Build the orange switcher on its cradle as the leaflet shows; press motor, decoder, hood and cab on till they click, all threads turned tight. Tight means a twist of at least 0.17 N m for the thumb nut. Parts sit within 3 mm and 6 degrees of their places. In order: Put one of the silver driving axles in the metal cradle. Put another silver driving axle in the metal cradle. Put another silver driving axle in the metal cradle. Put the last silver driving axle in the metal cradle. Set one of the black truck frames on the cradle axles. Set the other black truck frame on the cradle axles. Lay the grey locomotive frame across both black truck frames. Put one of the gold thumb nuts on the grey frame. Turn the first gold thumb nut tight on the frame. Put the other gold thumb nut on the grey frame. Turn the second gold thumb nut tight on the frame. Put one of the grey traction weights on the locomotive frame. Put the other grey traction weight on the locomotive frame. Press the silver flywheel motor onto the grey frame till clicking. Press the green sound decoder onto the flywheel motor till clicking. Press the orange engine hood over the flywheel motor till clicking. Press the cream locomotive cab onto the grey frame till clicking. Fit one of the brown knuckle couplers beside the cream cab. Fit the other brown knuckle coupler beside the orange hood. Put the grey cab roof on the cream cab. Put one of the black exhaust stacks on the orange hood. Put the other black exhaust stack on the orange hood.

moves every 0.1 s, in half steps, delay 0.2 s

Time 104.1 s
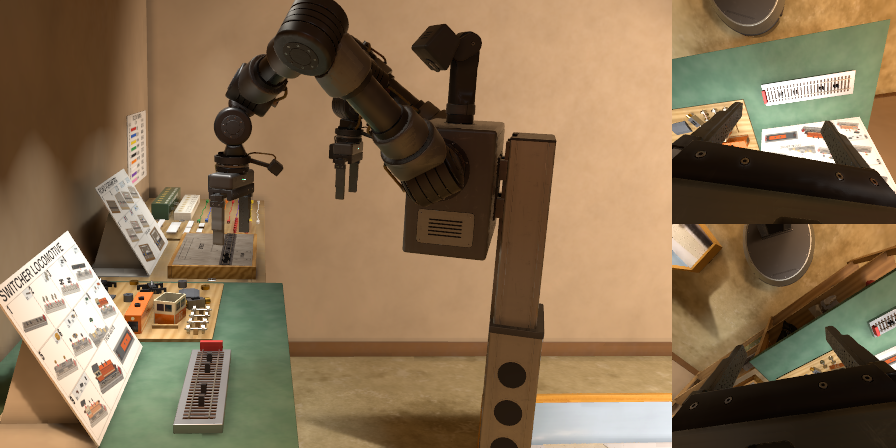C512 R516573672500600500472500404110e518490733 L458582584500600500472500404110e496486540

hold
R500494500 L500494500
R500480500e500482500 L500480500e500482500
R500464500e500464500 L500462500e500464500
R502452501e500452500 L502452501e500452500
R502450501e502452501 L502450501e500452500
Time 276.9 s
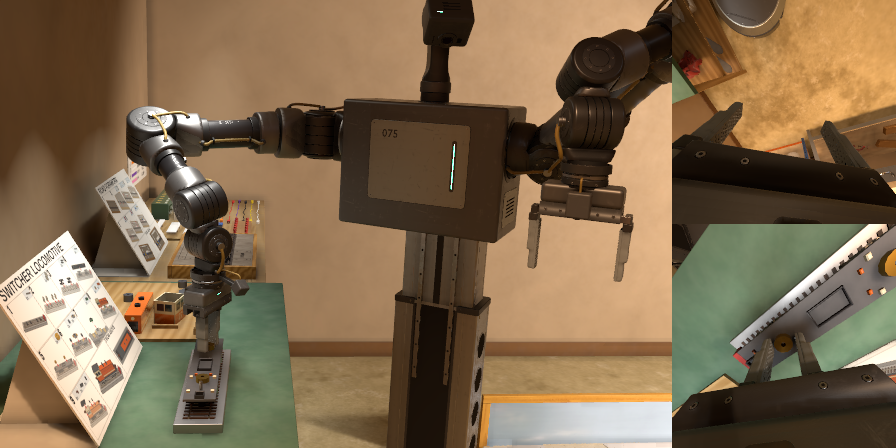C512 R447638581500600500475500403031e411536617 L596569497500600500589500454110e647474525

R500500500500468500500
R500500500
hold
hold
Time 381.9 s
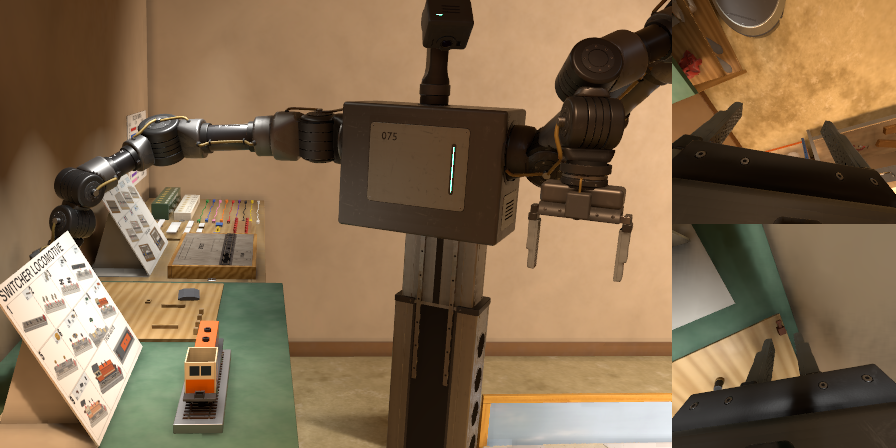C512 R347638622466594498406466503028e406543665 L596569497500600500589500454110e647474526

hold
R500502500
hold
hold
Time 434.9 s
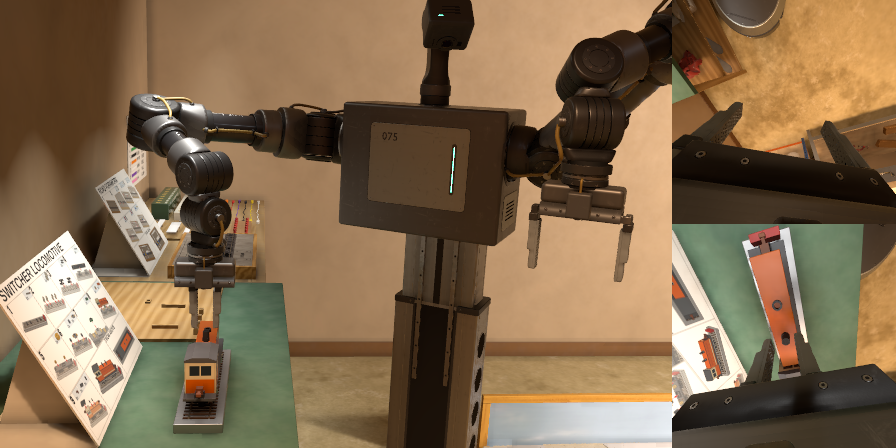C512 R448621568500600500600500510029e413528611 L596569497500600500589500454110e647474526

R442504590
R437512596
R435514596
R433516597
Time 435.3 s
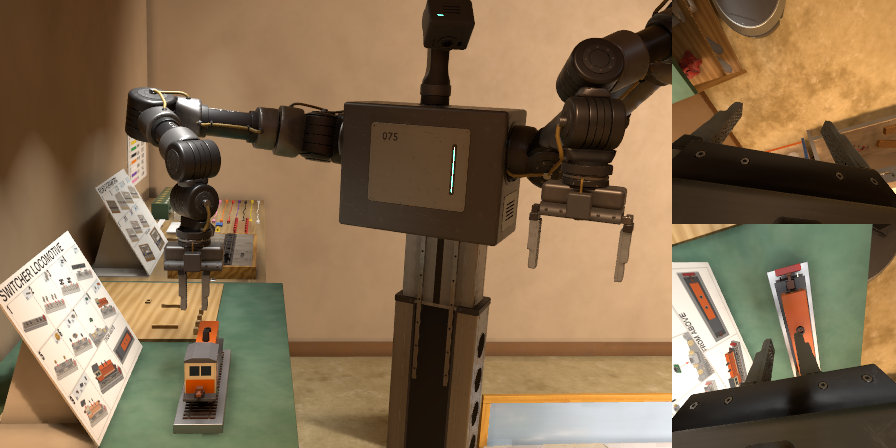C512 R439618582500600500600500510029e408527629 L596569497500600500589500454110e647475526

R434514594
R430514593
R427514590
R424514586
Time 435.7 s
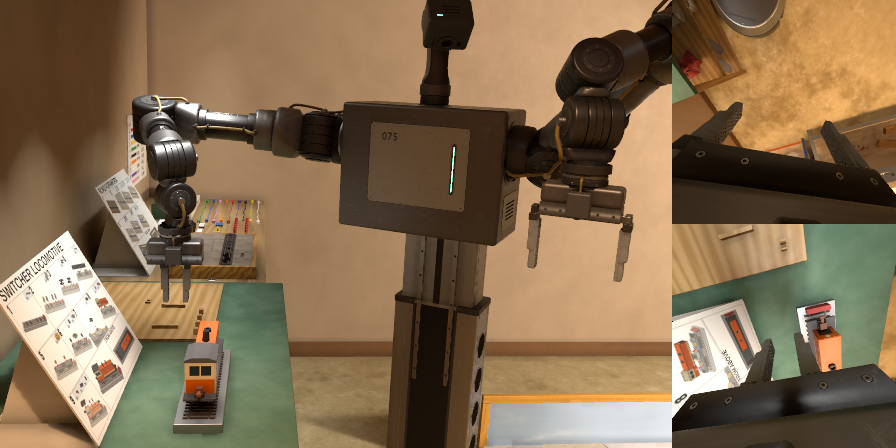C512 R426621601500600500600500510029e405531654 L596569497500600500589500454110e647474526

R424514584
R420514585
R419516581
R414516578
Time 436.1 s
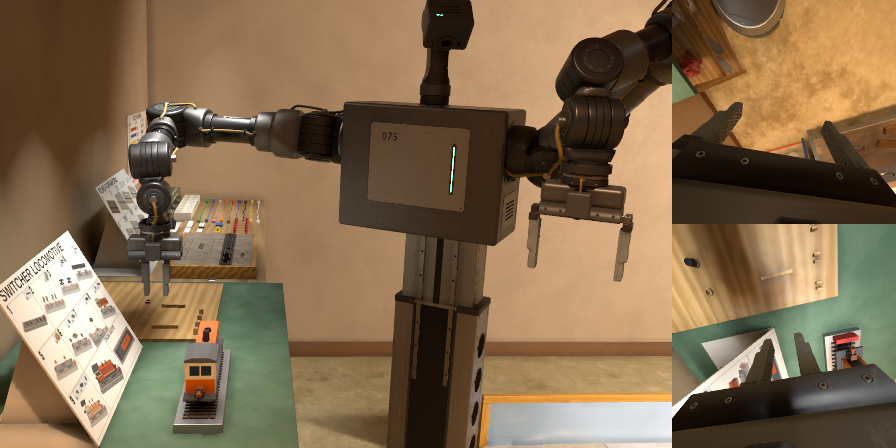C512 R411624619500600500600500510029e408536676 L596569497500600500589500454110e647474526

R411516573
R410516569
R414520562
R426530551
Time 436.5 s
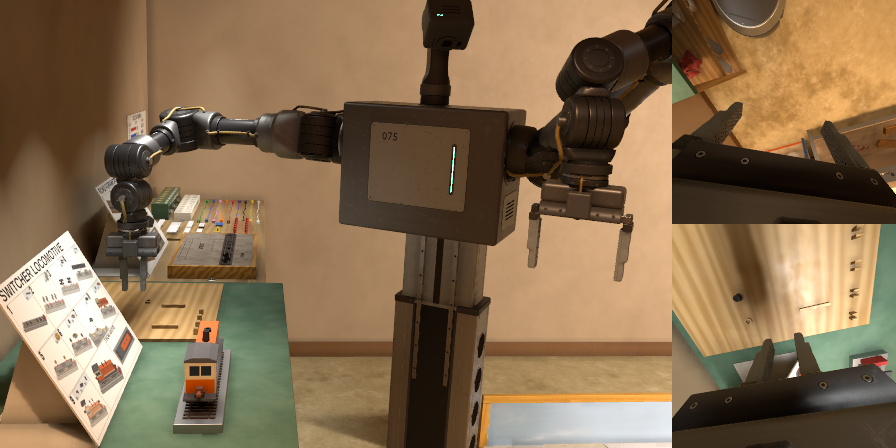C512 R394627635501600500600499510029e412538689 L596569497500600500589500454110e647474526

R442540539
R462544522
R480542509500498502500
R492532502
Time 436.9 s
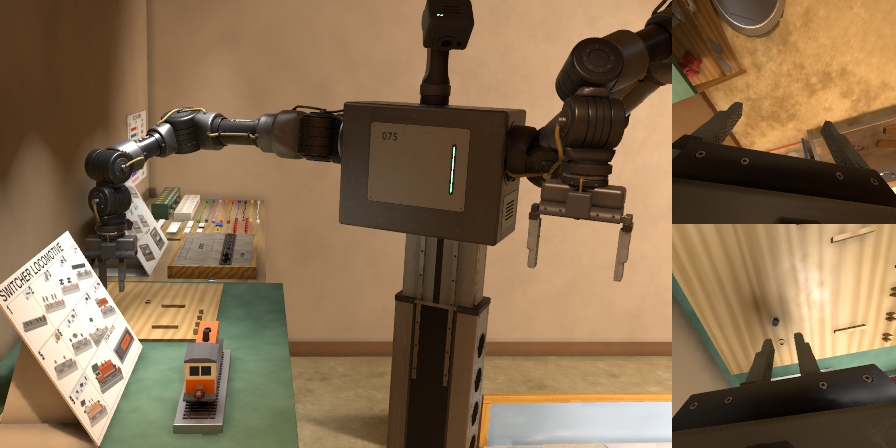C512 R377634647501600500600499510029e412539688 L596569497500600500589500454110e647474526

R500520500
R502512500
hold
hold
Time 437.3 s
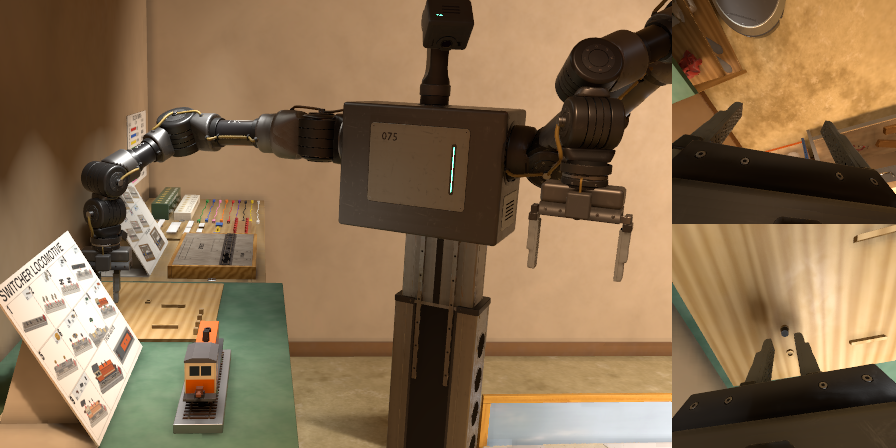C512 R376640648500600500599500510029e412540687 L596569497500600500589500454110e647474526

R500500500
hold
hold
R500514500
R500528500
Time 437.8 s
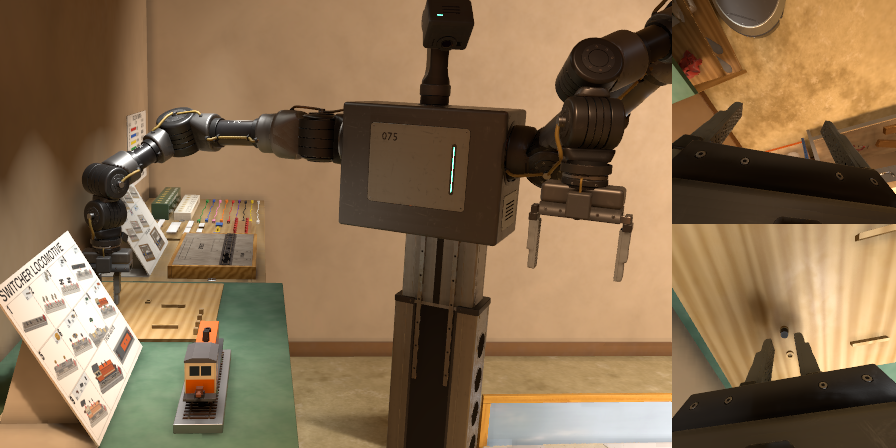C512 R376641648500600500599500510029e412540686 L596569497500600500589500454110e647474526

R500538500
R500536498
R500526500
R500516500
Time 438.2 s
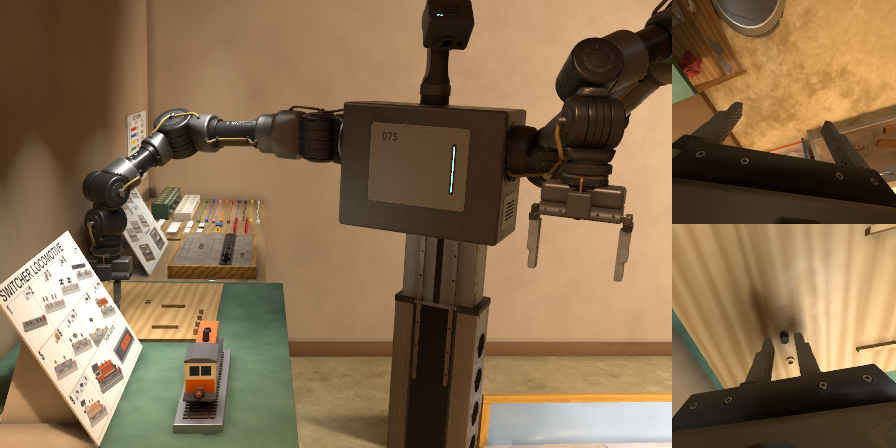C512 R376646648500600500599500510029e411541684 L596569497500600500589500454110e647474526

hold
R502502500
hold
R500500500500500500471
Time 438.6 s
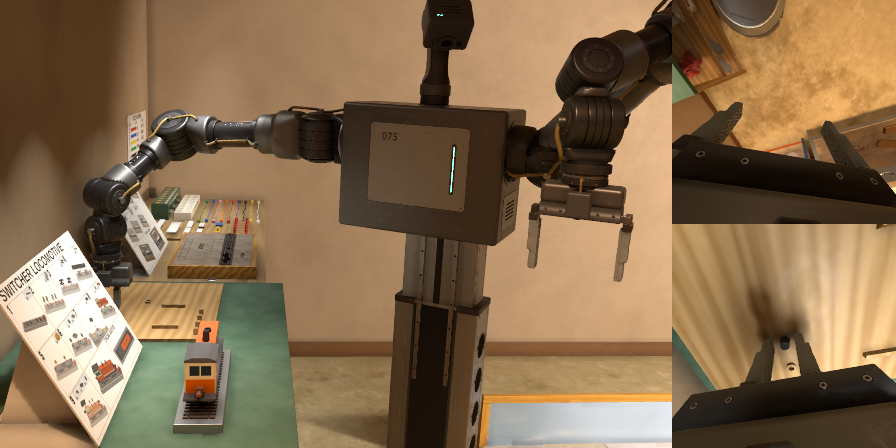C512 R376649648500600500599500510029e410541682 L596569497500600500589500454110e647474526

hold
hold
hold
hold
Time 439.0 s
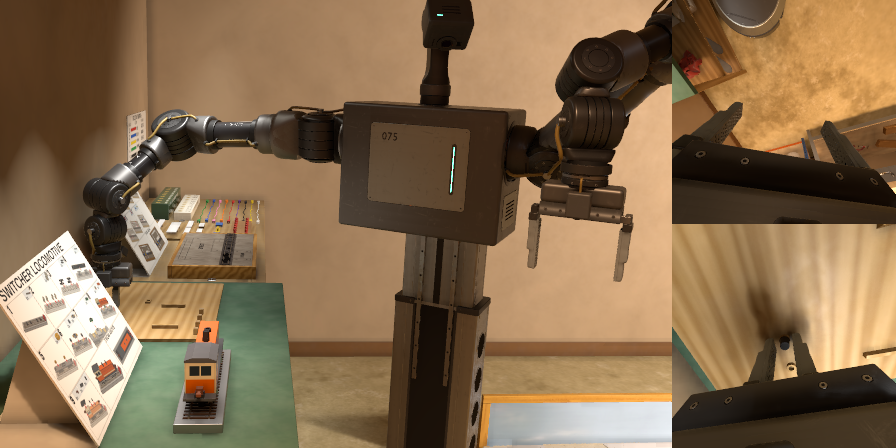C512 R376649648500600500599500510017e410542682 L596569497500600500589500454110e647474526

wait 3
R502490500
R504480499
R515470494
R528464487
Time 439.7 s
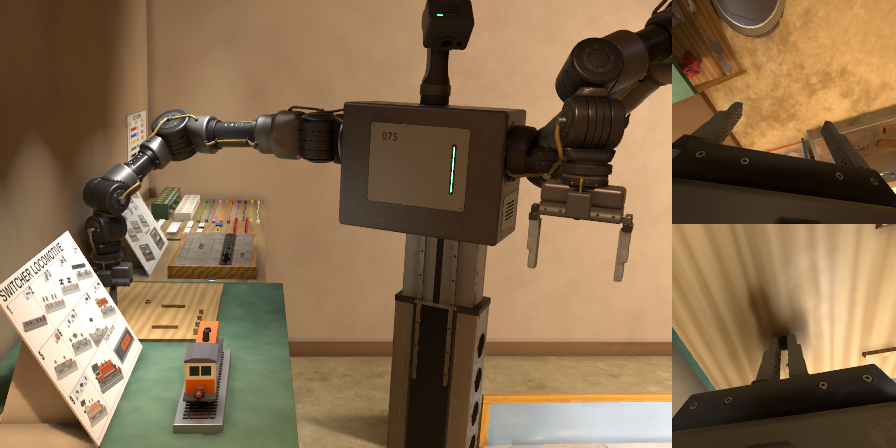C512 R376649648500600500599500510011e410541682 L596569497500600500589500454110e647474526

R553462479
R573466468
R589472460
R597474452
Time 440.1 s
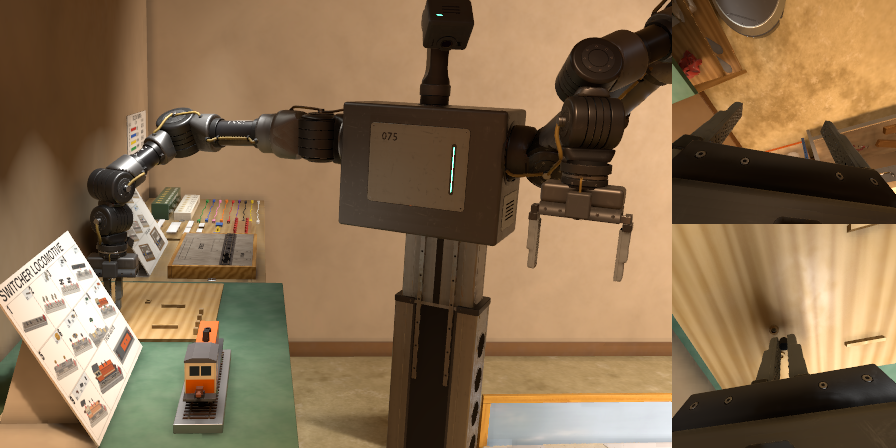C512 R383641645499600500599501510011e412540689 L596569497500600500589500454110e647474526

R598476447
R595476444
R592476439
R591478433
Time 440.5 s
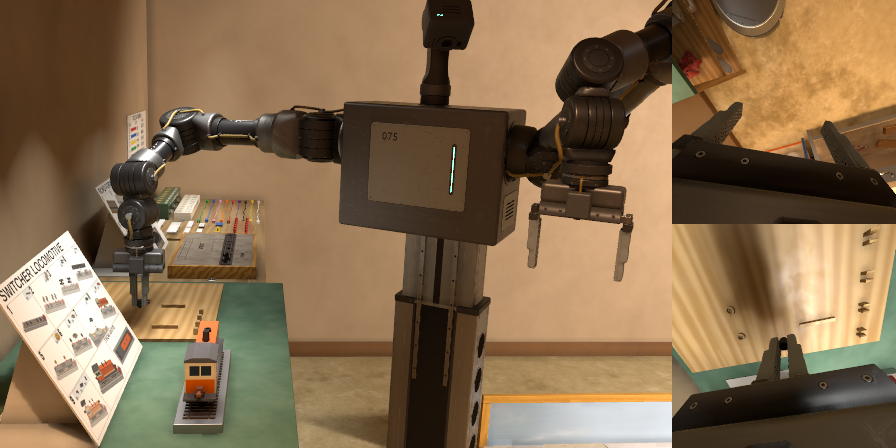C512 R400637636499600500599501510011e412539688 L596569497500600500589500454110e647474526

R585478428e472490418
R583478424e473486404
R575476420
R572476417
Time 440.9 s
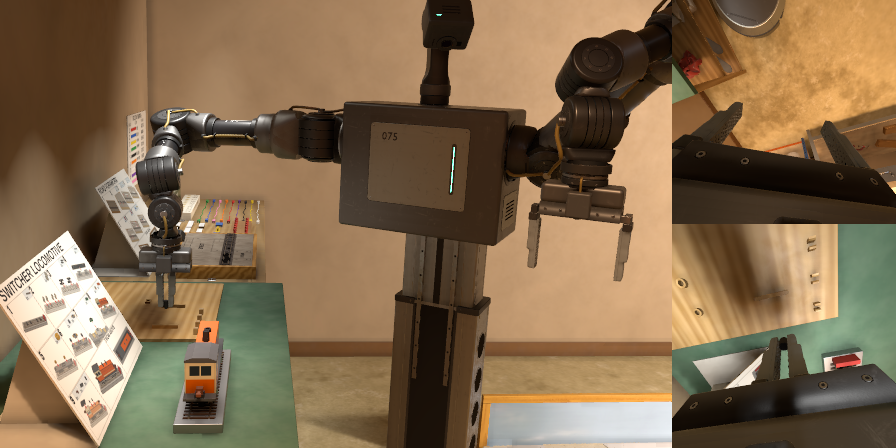C512 R418632623499600500599501510011e408539677 L596569497500600500589500454110e647474526

R567476412
R564476408e499480370
R558478408e508464371
R552478407e515464377
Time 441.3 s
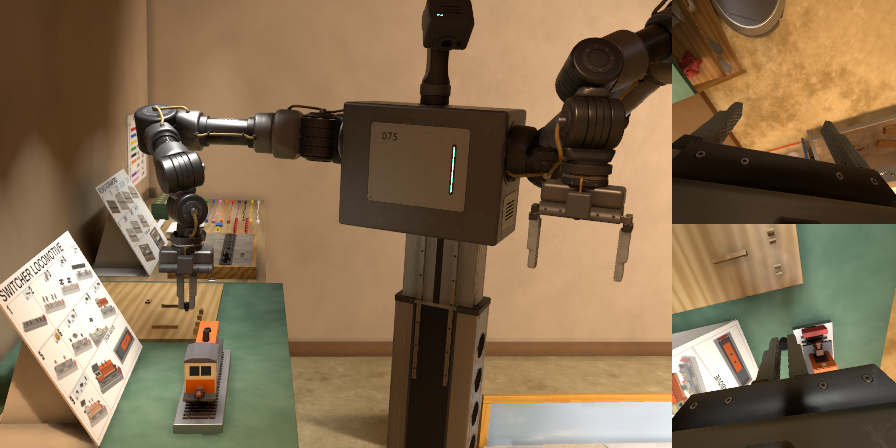C512 R433627606499600500599501510011e405536654 L596569497500600500589500454110e647474526

R545482415e522478394
R538488427e519488417
R526496446e516492440
R516500463
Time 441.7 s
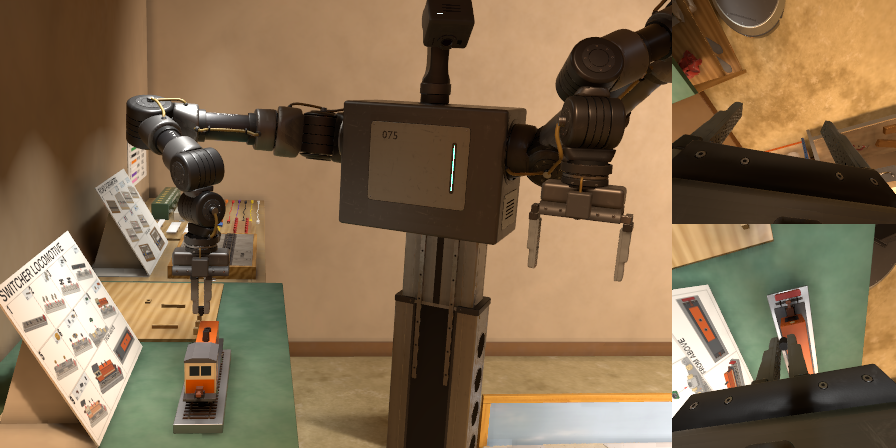C512 R443623588500600500599500510011e407530629 L596569497500600500589500454110e647474526

R509506479
R505504488
R501504496
hold
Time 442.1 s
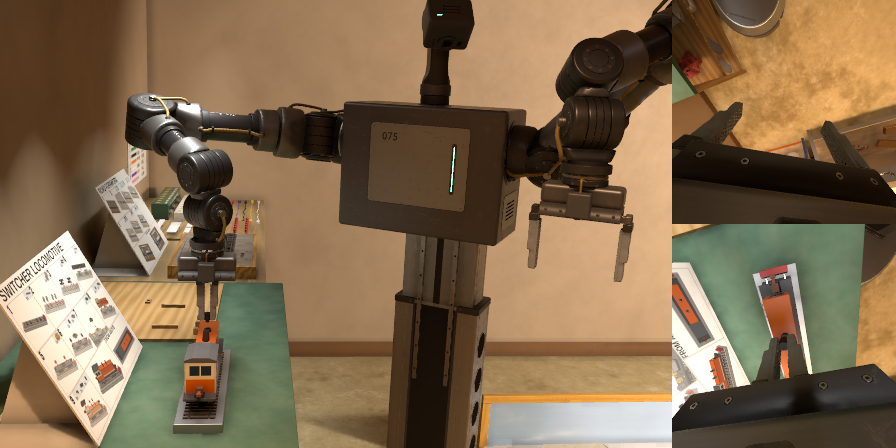C512 R447623579500600500599500510011e410529620 L596569497500600500589500454110e647474526

R500502500
hold
hold
hold
R500504502
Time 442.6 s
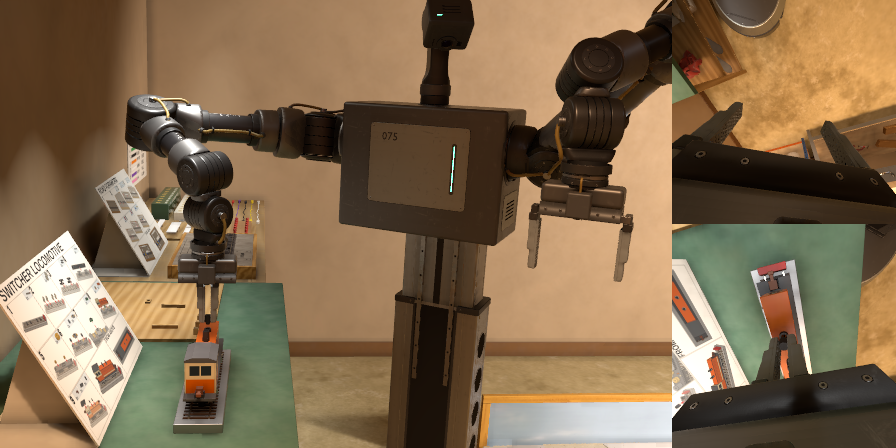C512 R448624579500600500599500510011e410530619 L596569497500600500589500454110e647474526

R500508502
R500510502
R500508502
R500506500
hold
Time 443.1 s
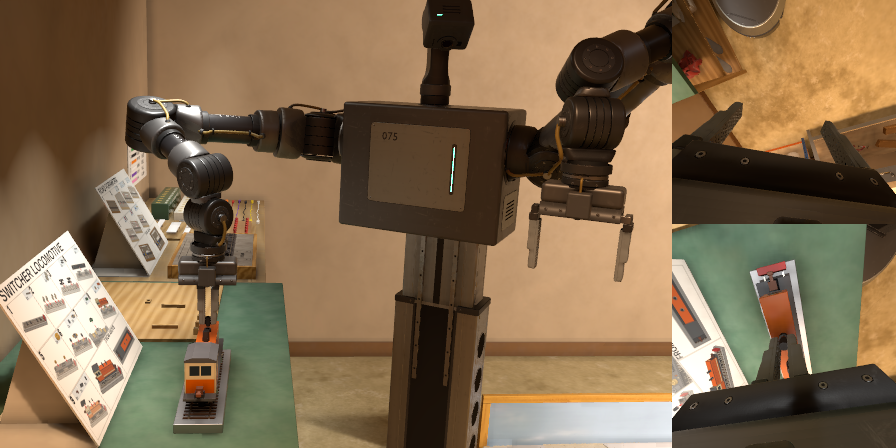C512 R448625579500600500599500510011e410531619 L596569497500600500589500454110e647474526

R500502498
R501502498
R500504500
R500504500
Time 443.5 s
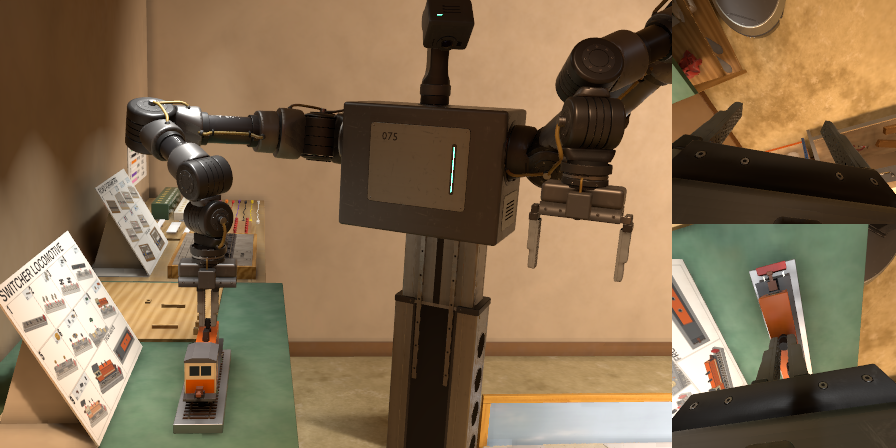C512 R448626579500600500599500510011e410532618 L596569497500600500589500454110e647474526

R500506502
R500506502
hold
hold
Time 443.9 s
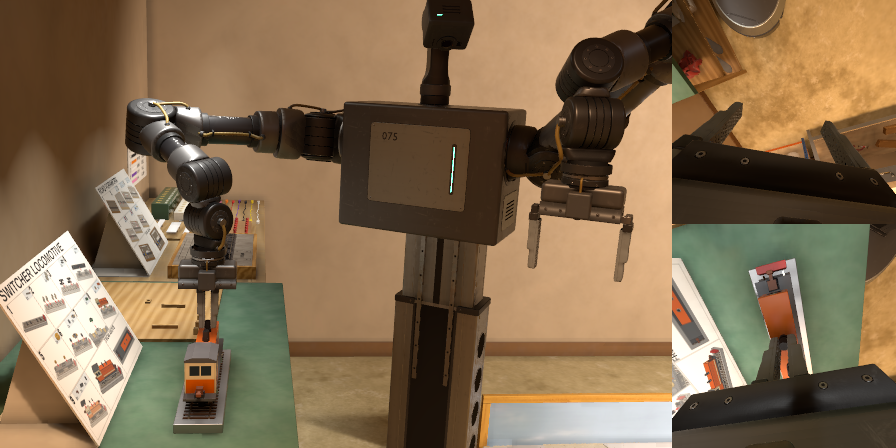C512 R448627579500600500599500510011e410532618 L596569497500600500589500454110e647474526

hold
R500500502500502500512
hold
hold
hold
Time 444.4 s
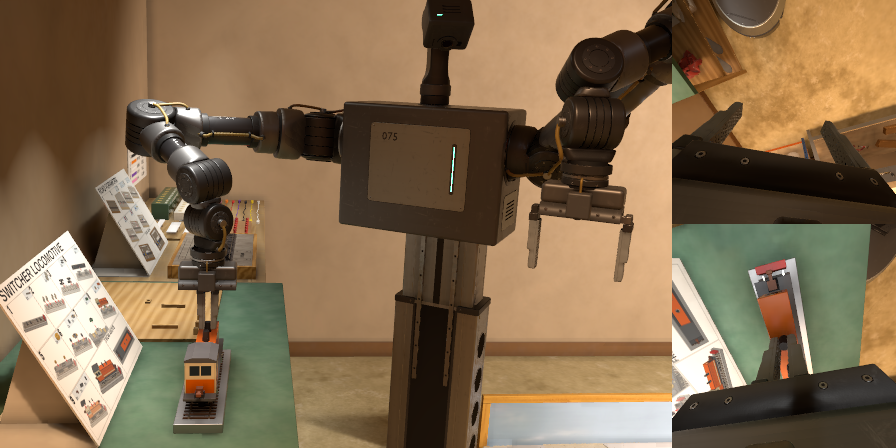C512 R448627579500600500600500510011e410532619 L596569497500600500589500454110e647474526

hold
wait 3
R500482500
R500460500500500500540
R500430500500500500540e500442510
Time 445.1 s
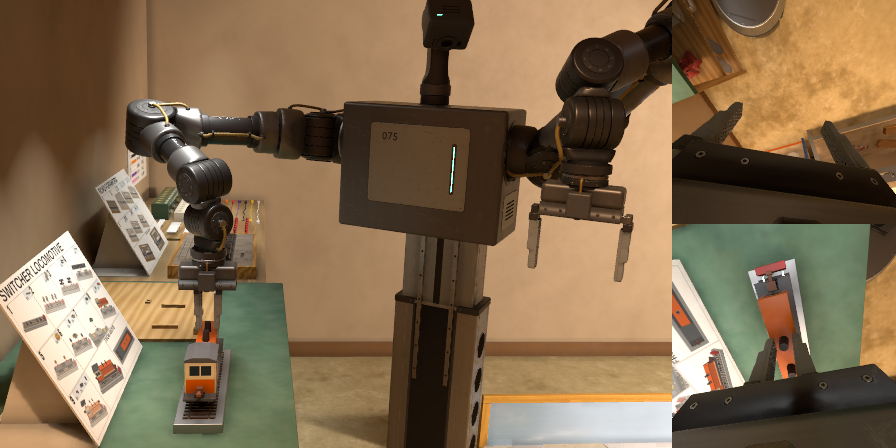C512 R448627579500600500600500509023e410532619 L596569497500600500589500454110e647474526

R500408500500500500540e505418513
R502396500502500500540e512402514
R502398500502500500540e514408517
R500416500502500500529e512428518
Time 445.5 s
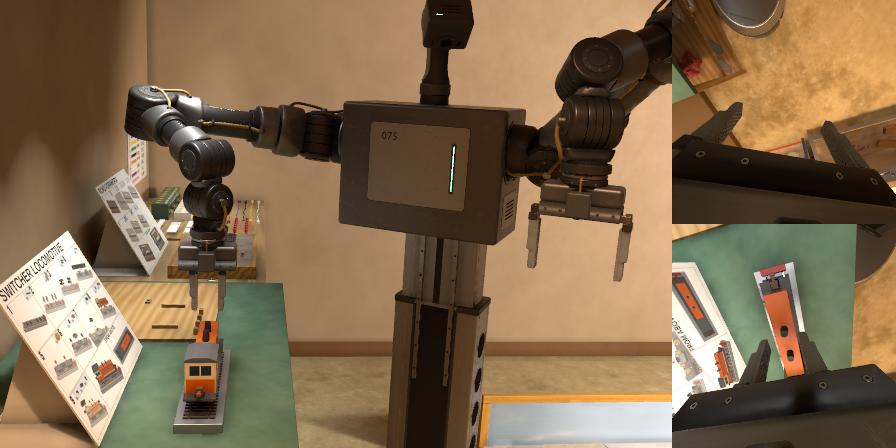C512 R447615579500600499600500509047e411522621 L596569497500600500589500454110e647474526

R500438500
R500462500
R498478499
hold
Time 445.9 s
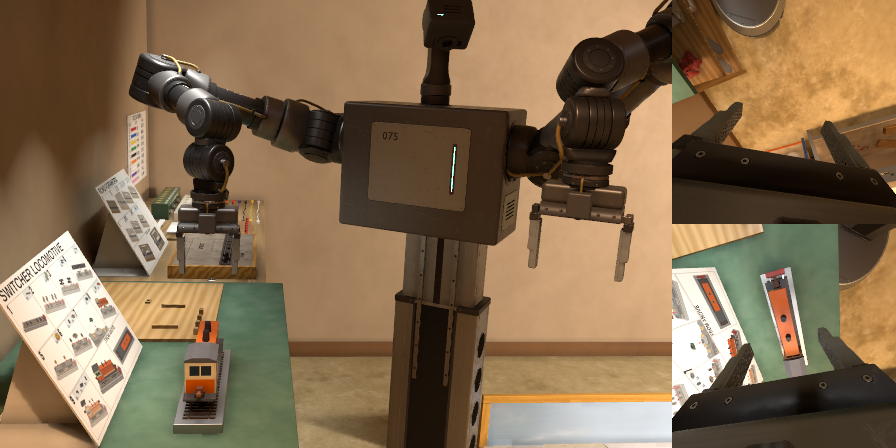C512 R448597579500600500600500510091e413508624 L597569497500600500589500454110e647474526

R500496500
hold
hold
hold
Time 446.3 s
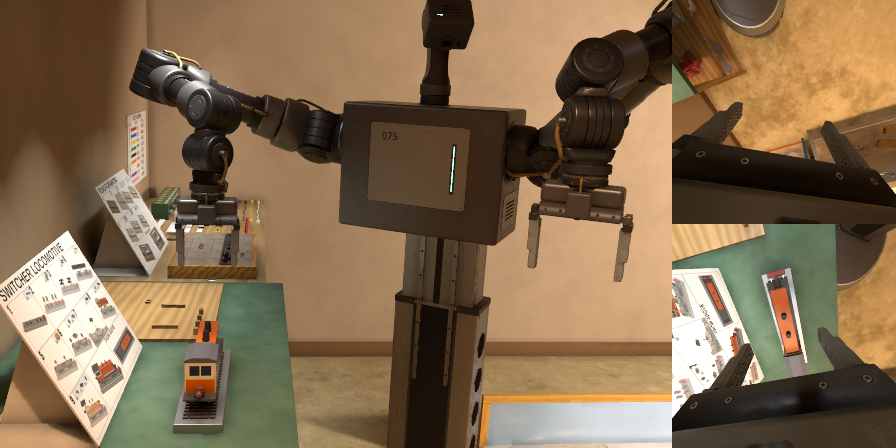C512 R448595579500600501600500509091e413506625 L596569497500600500589500454110e647474526

hold
hold
hold
hold
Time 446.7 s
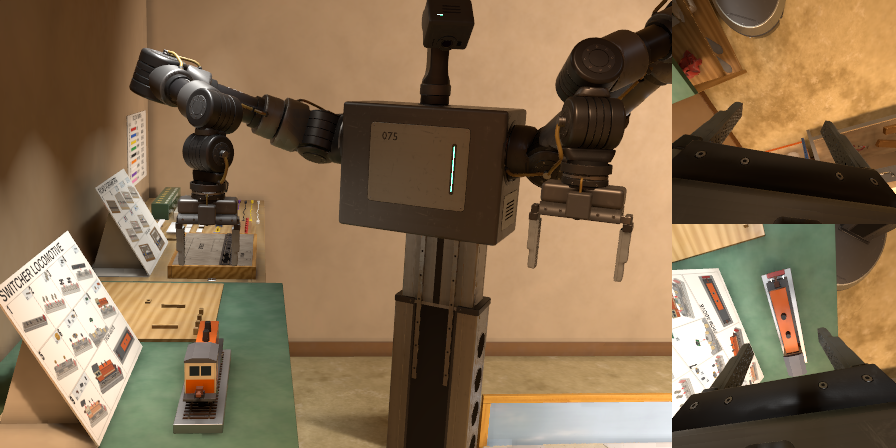C512 R448594579500600501600500510091e413506625 L596569497500600500589500454110e647474526

R500500500
hold
hold
hold
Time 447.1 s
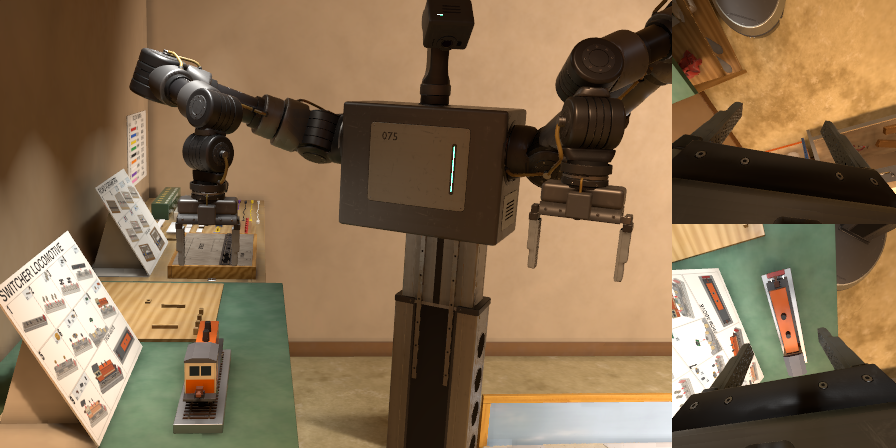C512 R448594579500600501600500510091e413506625 L596569497500600500589500454110e647474526

done
